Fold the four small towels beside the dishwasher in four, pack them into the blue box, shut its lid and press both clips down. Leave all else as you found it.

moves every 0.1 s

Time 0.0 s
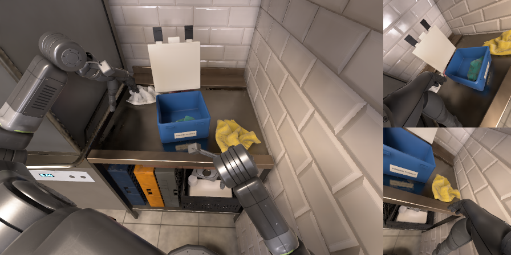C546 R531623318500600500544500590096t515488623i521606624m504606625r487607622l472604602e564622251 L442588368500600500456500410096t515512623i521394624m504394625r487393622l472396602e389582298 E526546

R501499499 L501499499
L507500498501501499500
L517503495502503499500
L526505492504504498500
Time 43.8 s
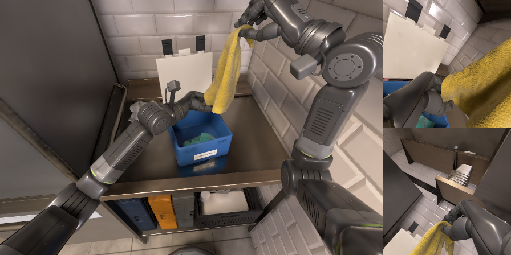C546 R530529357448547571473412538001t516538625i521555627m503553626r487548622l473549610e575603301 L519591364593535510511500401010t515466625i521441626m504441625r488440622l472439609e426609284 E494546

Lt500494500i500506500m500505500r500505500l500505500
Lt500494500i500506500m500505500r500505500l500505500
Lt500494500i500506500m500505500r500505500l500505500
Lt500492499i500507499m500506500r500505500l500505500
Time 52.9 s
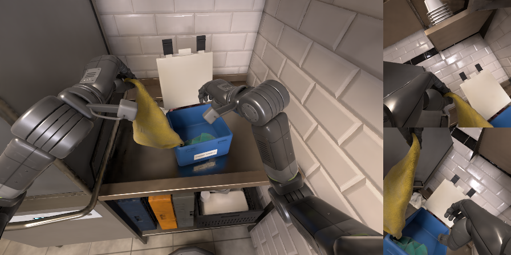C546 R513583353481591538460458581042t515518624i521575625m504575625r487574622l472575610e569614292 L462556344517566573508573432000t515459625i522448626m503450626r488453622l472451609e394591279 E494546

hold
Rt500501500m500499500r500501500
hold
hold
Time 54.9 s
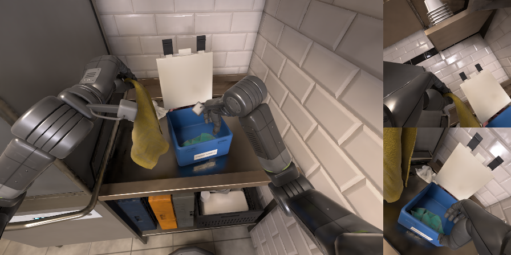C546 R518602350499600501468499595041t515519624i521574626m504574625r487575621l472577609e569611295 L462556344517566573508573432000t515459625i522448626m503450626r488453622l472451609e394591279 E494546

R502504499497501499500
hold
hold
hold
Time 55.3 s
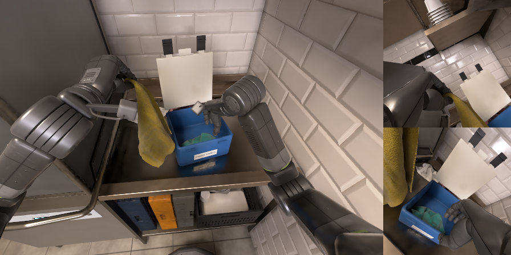C546 R518603350500600500469500595041t515519624i521574626m504574625r487575621l472577609e569611295 L462556344517566573508573432000t515459625i522448626m503450626r488453622l472451609e394591279 E494546

hold
hold
hold
hold
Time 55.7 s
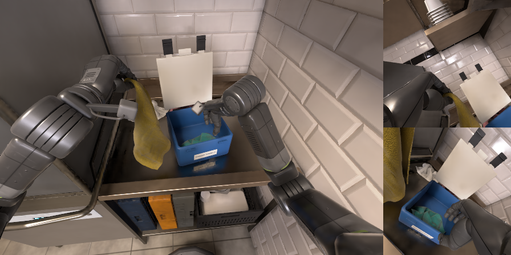C546 R518603350500600500469500595041t515519624i521574626m504574625r487575621l472577609e569611295 L462556344517566573508573432000t515459625i522448626m503450626r488453622l472451609e394591279 E494546

hold
hold
hold
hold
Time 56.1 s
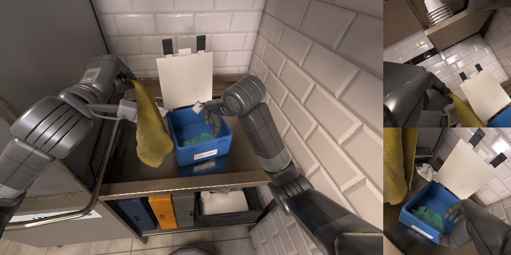C546 R518603350500600500469500595041t515519624i521574626m504574625r487575621l472577609e569611295 L462556344517566573508573432000t515459625i522448626m503450626r488453622l472451609e394591279 E494546

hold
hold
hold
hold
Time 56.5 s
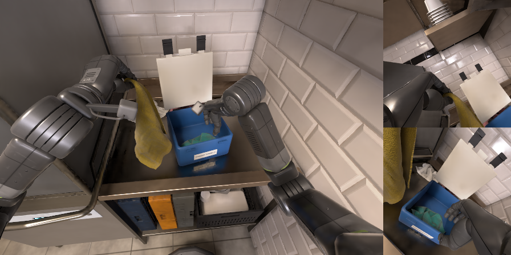C546 R518603350500600500469500595041t515519624i521574626m504574625r487575621l472577609e569611295 L462556344517566573508573432000t515459625i522448626m503450626r488453622l472451609e394591279 E494546

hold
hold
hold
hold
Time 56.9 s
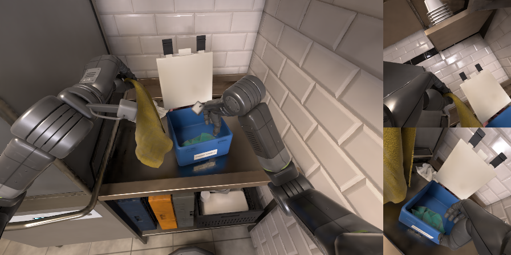C546 R518603350500600500469500595041t515519624i521574626m504574625r487575621l472577609e569611295 L462556344517566573508573432000t515459625i522448626m503450626r488453622l472451609e394591279 E494546

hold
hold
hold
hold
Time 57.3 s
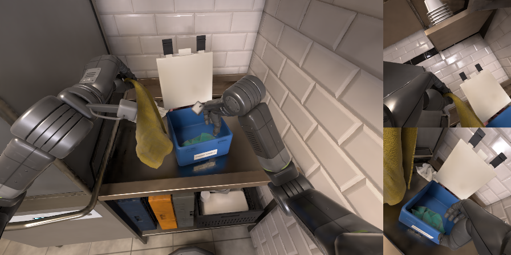C546 R518603350500600500469500595041t515519624i521574626m504574625r487575621l472577609e569611295 L462556344517566573508573432000t515459625i522448626m503450626r488453622l472451609e394591279 E494546

R499505498
R497511498
R496517498
R495520497
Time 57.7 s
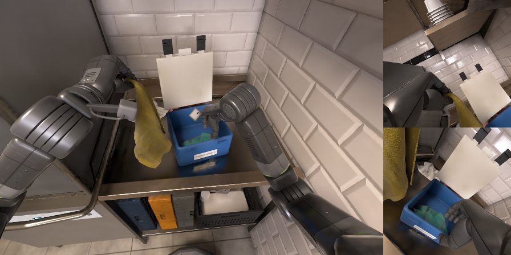C546 R517609350500600500469500595041t515519624i521574626m504574625r487575621l472577609e569614293 L462556344517566573508573432000t515459625i522448626m503450626r488453622l472451609e394591279 E494546

R495522497
R495522498
R496522498
R497522498
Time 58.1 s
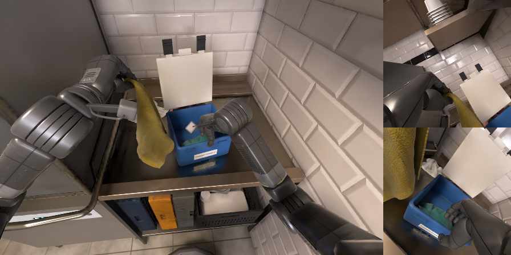C546 R514619349500600500469500595041t515519624i521574626m504574625r487575621l472577609e570618287 L462556344517566573508573432000t515459625i522448626m503450626r488453622l472451609e394591279 E494546

R499522498
R500521498
R501517499
R501511499
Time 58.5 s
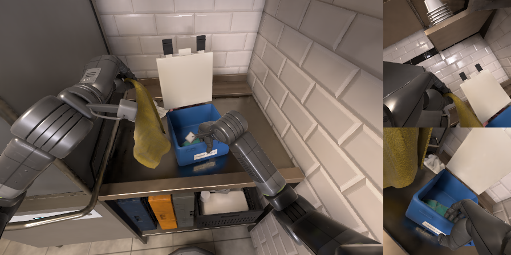C546 R514628349500600500469500595041t515519624i521574626m504574625r487575621l472577609e572621283 L461556344517566573508573432000t515459625i522448626m503450626r488453622l472451609e394591279 E494546

hold
R500500499
hold
hold
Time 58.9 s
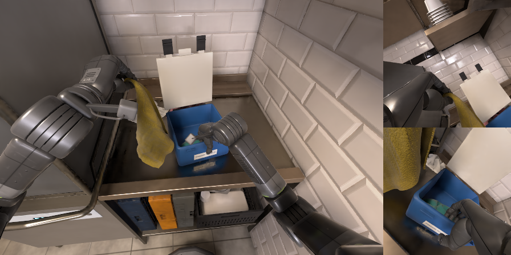C546 R514629349500600500469500595041t515519624i521574626m504574625r487575621l472577609e572621282 L462556344517566573508573432000t515459625i522448626m503450626r488453622l472451609e394591279 E494546

hold
hold
hold
hold
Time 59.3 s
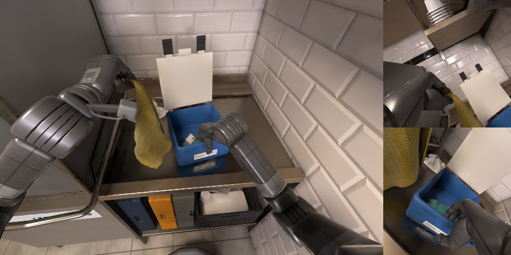C546 R514629349500600500469500595041t515519624i521574626m504574625r487575621l472577609e572621282 L462556344517566573508573432000t515459625i522448626m503450626r488453622l472451609e394591279 E494546

hold
hold
Rt500503500i500496500m500497500r500497500l500497500
Rt500505500i500494500m500495500r500495500l500495500
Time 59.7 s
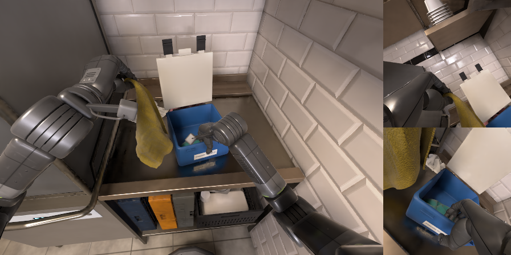C546 R514629349500600500469500595038t515520624i521572626m504573625r487574621l472575609e572621282 L462556344517566573508573432000t515459625i522448626m503450626r488453622l472451609e394591279 E494546

Ri500494500m500495500l500494500
Rt500504500i500494500m500495500r500495500l500495500
Rt500504500i500494500m500495500r500495500l500495500
Rt500504500i500493500m500495500r500495500l500495500
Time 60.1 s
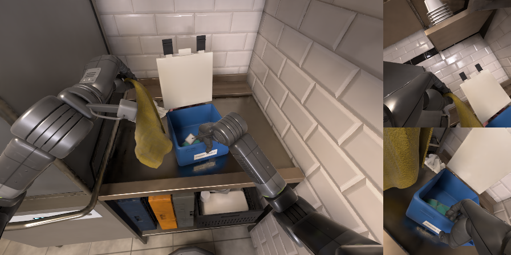C546 R514629349500600500469500595025t515525624i521565626m504566625r487567621l472568609e572621282 L462556344517566573508573432000t515459625i522448626m503450626r488453622l472451609e394591279 E494546

Rt500504500i500493500m500495500r500495500l500495500
Rt500504500i500493500m500495500r500495500l500495500
Rt500504500i500493500m500495500r500495500l500495500
Rt500504500i500496499m500495500r500495500l500495500
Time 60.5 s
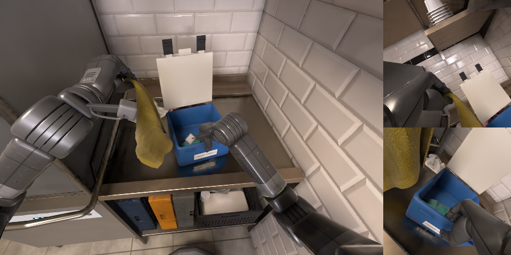C546 R514628349500600500469500595015t515530624i521558627m504560625r487561622l472562609e572621282 L462556344517566573508573432000t515459625i522448626m503450626r488453622l472451609e394591279 E494546

R501499499t500505500i500499499m500495500r500495500l501495500
Rt500505500m500495500r500495500l501495500
Rt500505500m500494500r500495500l500495500
Rt500505500m500500499r500497500l500495500
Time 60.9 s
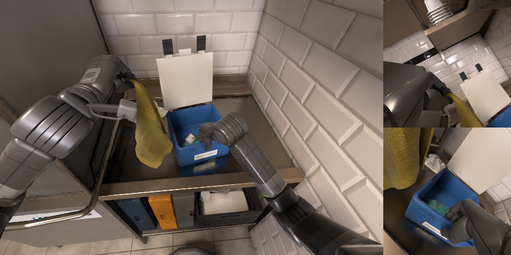C546 R514628349500600500469500595008t515534625i521558625m504556626r487556622l472556609e572621282 L462556344517566573508573432000t515459625i522448626m503450626r488453622l472451609e394591279 E494546

Rt500507498i500496499m500497498
Rt502520492i499489496m501494496r501496498l501499500
Rt504532485i499483493m501490496r501494498l501498499
Rt504535482i499483492m501489495l501497499
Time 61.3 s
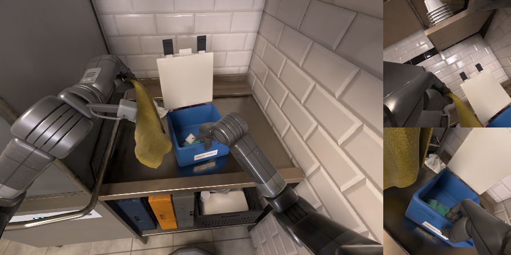C546 R514629349500600500469500595005t516536624i521555625m504556625r487555622l473555609e572621282 L462556344517566573508573432000t515459625i522448626m503450626r488453622l472451609e394591279 E494546

Ri499483492r501495498
Rr501494498
hold
hold
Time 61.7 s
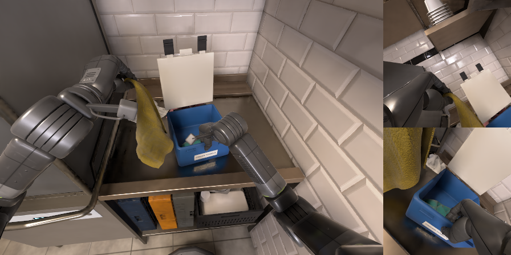C546 R514629349500600500468500595004t515536624i518555625m504555625r488555622l472555609e572621282 L462556344517566573508573432000t515459625i522448626m503450626r488453622l472451609e394591279 E494546

hold
hold
R501499500
hold
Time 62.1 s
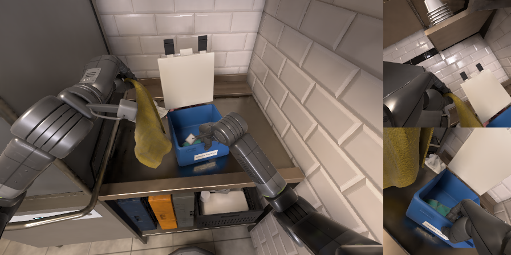C546 R514629349500600500468500595004t515536624i518555625m504555625r488555622l472554609e572621282 L462556344517566573508573432000t515459625i522448626m503450626r488453622l472451609e394591279 E494546

hold
R501498500
Re490505495
Re479510490
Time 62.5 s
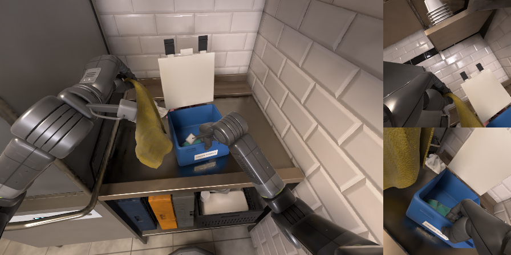C546 R514629349500600500468500595004t515536624i518555625m504555625r488555622l472554609e570622281 L461556344517566573508573432000t515459625i522448626m503450626r488453622l472451609e394591279 E494546

Re475511488
Re480507491
hold
hold
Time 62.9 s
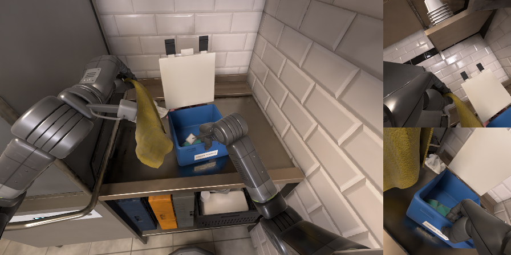C546 R514629349500600500468500595004t515536624i518555625m504555625r488555622l472554609e563625277 L462556344517566573508573432000t515459625i522448626m503450626r488453622l472451609e394591279 E494546

hold
hold
hold
hold
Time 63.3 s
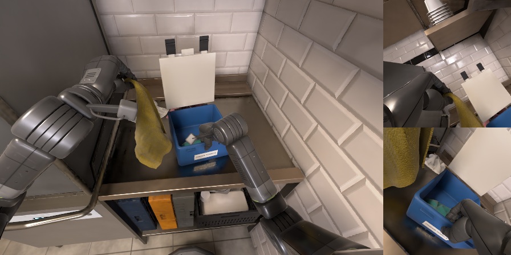C546 R514629349500600500468500595004t515536624i518555625m504555625r488555622l472554609e563625277 L462556344517566573508573432000t515459625i522448626m503450626r488453622l472451609e394591279 E494546

hold
hold
hold
R506499501500502500500t503534482m500491496r500494497
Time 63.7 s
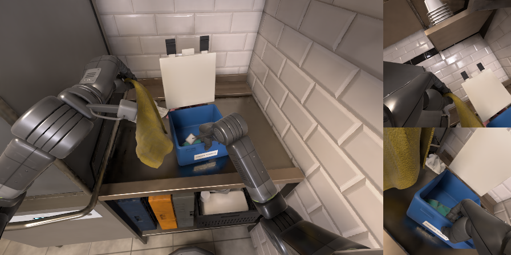C546 R514629349500600500469500595004t516536624i518555625m504555625r488555622l472554609e563625277 L462556344517566573508573432000t515459625i522448626m503450626r488453622l472451609e394591279 E494546

R512498503e512497503
R518498506500503500500e521495505
R522498508e520495504
R524498508500503500500
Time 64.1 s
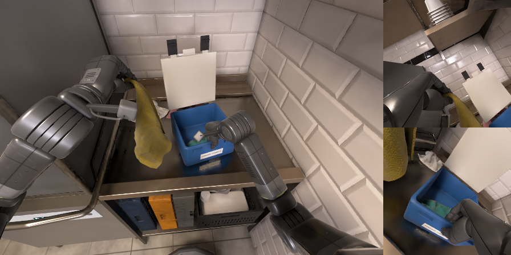C546 R521629351500600499470501596005t514534624i518553624m503555625r487555622l472556610e569624279 L462556344517566573508573432000t515459625i522448626m503450626r488453622l472451609e394591279 E494546

R524498508501504500500i502486494m501493497
R523499508501504500500
R523498509500504500500t506537482i501490496l500495498
R524498509500505500500t506538482i498495498
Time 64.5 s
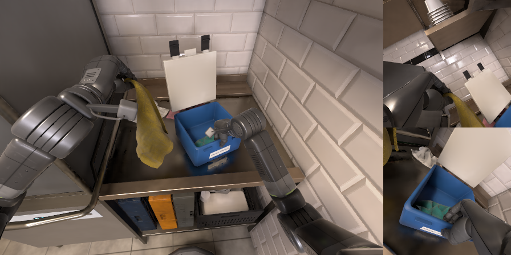C546 R530628355500600499473501596005t513532625i522550623m503554625r487557622l473559610e574623279 L462556345517566573508573432000t515459625i522448626m503450626r488453622l472451609e394591279 E494546

R525498509501505500500i498497499m501494498
R525499509501505500500l499493498
R525499509501505500500t509539481i499496498
R525499509500506500500t509540481i499497499l498491498
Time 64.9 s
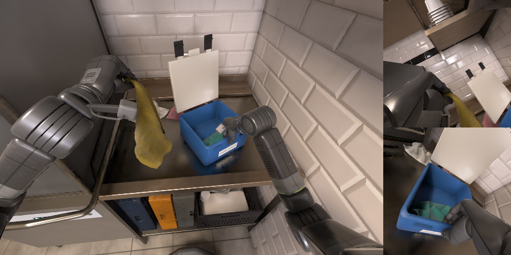C546 R538628358500600500476500597006t511531625i521549623m504554626r487559623l474562610e579622278 L462556345517566573508573432000t515459625i522448626m503450626r488453622l472451609e394591279 E494546

R526499510500506500500t510540481m500495497l497491498
R525499510i500498499
R525499510501506500500t511540481
R524499510t511541480i500496498l497491498
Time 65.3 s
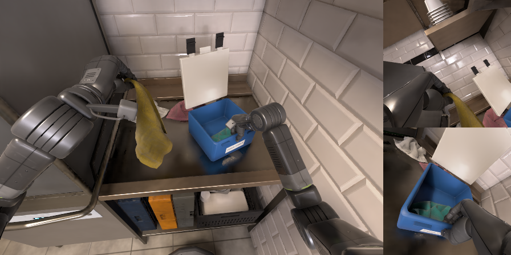C546 R547628362500600499478501598006t512531625i521549623m504554625r487558623l473561610e582620279 L462556344517566573508573432000t515459625i522448626m503450626r488453622l472451609e394591279 E494546

R525499511501506500500t511540480i500498499
R525499511
R524499511500506500500l497490498
R524499510r502490496
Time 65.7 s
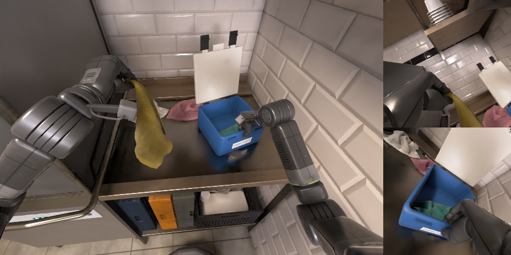C546 R555628366500600499481501598006t513532625i521551623m504554625r487558623l473560611e585618280 L462556344517566573508573432000t515459625i522448626m503450626r488453622l472451609e394591279 E494546

R523498509501505500500t511539481i500496499l497491498
R520499507501505500500i500497499l496491498
R515499506501505500500r501491496
Rl496490498
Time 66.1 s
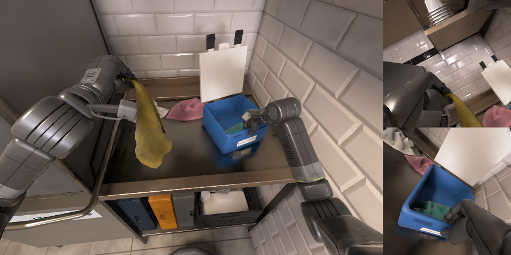C546 R560628369500600500482500598006t514532625i521550623m504554625r488557622l473560611e587617281 L462556344517566573508573432000t515459625i522448626m503450626r488453622l472451609e394591279 E494546

Rl495491498
Ri500498499
Rt511540480
Rl496492498
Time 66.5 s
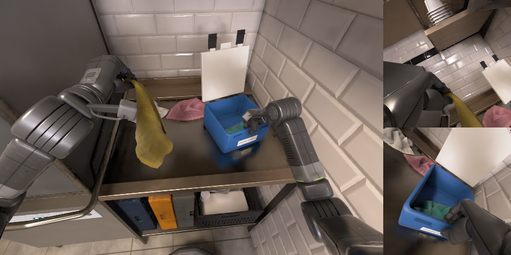C546 R561628369500600500482500598006t514532625i521551624m504554625r488557622l472559611e587616281 L461556344517566573508573432000t515459625i522448626m503450626r488453622l472451609e394591279 E494546

hold
hold
hold
hold
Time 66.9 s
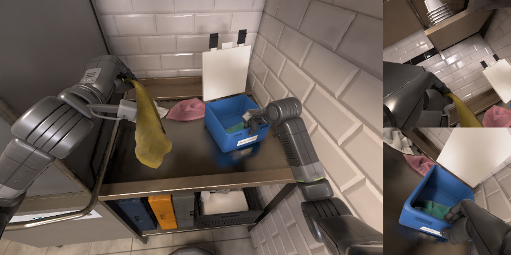C546 R561628369500600500483500599006t514532625i522551624m504554625r488557622l472559611e587616281 L461556344517566573508573432000t515459625i522448626m503450626r488453622l472451609e394591279 E494546

Rt511540480
Ri499498499
Rr501492496
hold
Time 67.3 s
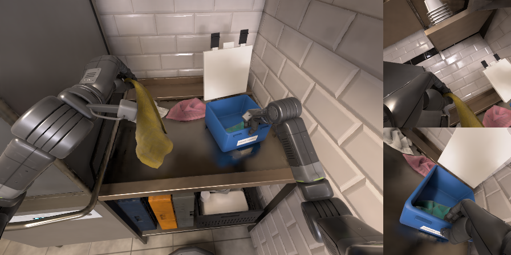C546 R561628369500600500483500599006t515533625i521552624m504555625r488557622l472558611e587617281 L461556344517566573508573432000t515459625i522448626m503450626r488453622l472451609e394591279 E494546

Ri500497499
Ri500496499
Rt511539480
hold
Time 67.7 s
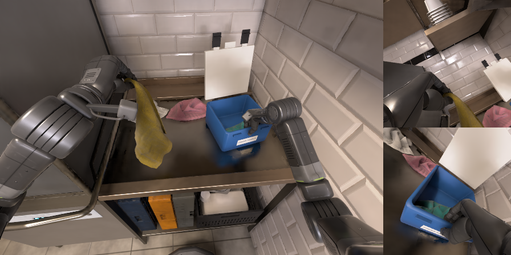C546 R561628369500600500483500599005t515533625i521552624m504555626r488557622l472558611e587617281 L461556344517566573508573432000t515459625i522448626m503450626r488453622l472451609e394591279 E494546

R503498499l497493498
R504498501500505500500
R506498503500507500500
R509498505501508500500l497493498
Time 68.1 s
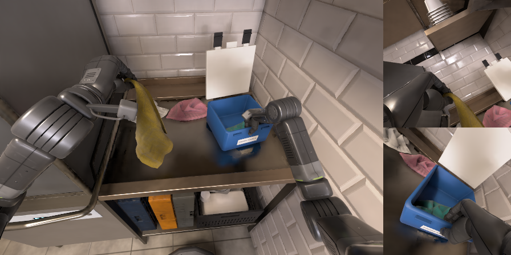C546 R562628370500600499487501599006t516533625i521552624m504555625r488557622l473558611e587616281 L462556344517566573508573432000t515459625i522448626m503450626r488453622l472451609e394591279 E494546

R511498506501509500500i499497499
R513498507501510500500m500495498
R514499508501511500500l495491497
R514498508501512500500r500492496
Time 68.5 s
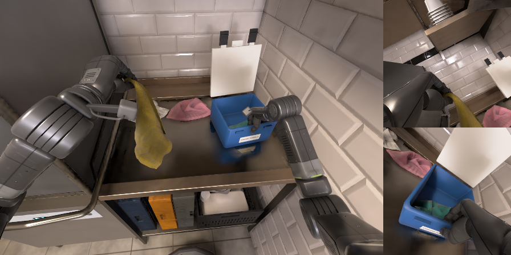C546 R566628373500600500496500600006t516533625i521552624m503555626r488557622l473558611e587616282 L462556344517566573508573432000t515459625i522448626m503450626r488453622l472451609e394591279 E494546

R514498506500512500500m501495498
R512499506501511500500i500496498l496492498
R511499506501510500500t509539480r501494497
R508498508501509500500i500495498
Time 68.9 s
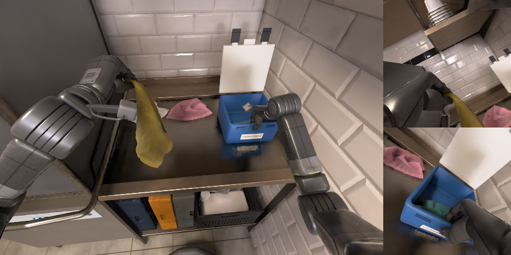C546 R569629376500600499506501600006t517533625i521552624m504554626r487556621l473557610e586615284 L462556344517566573508573432000t515459625i522448626m503450626r488453622l472451609e394591279 E494546

R508498511501508500500
R505498514501506500500i500496499l495493498
R503498515501505500500
R501498515t507538480r501495498
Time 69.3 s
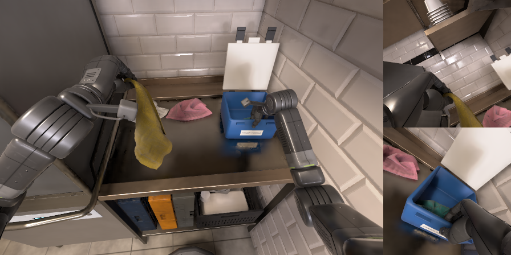C546 R570629382500600499511501599005t518533625i522553625m504554626r487556621l473556610e584613288 L461556344517566573508573432000t515459625i522448626m503450626r488453622l472451609e394591279 E494546

R500498515501504500500
R500499513t507538481i499495498
R500498510m500495498l496495498
R500498506t507538481
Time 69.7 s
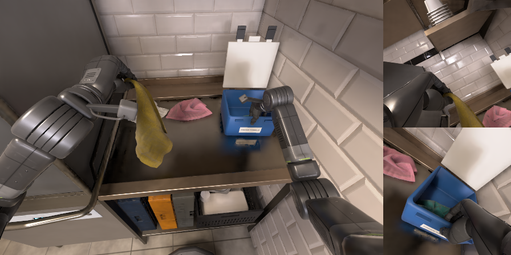C546 R569629386500600499512501599005t517533625i521552625m504554626r488556621l473556610e581611292 L461556345517566573508573432000t515459625i522448626m503450626r488453622l472451609e394591279 E494546

hold
Rl497494498
hold
Rt507539481
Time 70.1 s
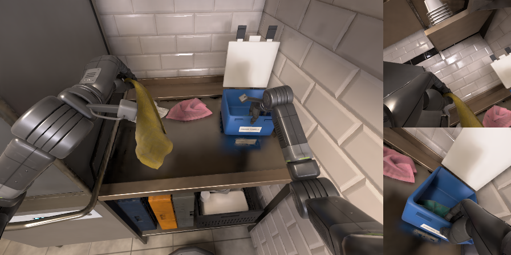C546 R569629386500600499512501599005t517533625i521553625m504554626r488556621l473556610e581611292 L461556344517566573508573432000t515459625i522448626m503450626r488453622l472451609e394591279 E494546

hold
Rr500496498
Rt506538481
Rl498493498
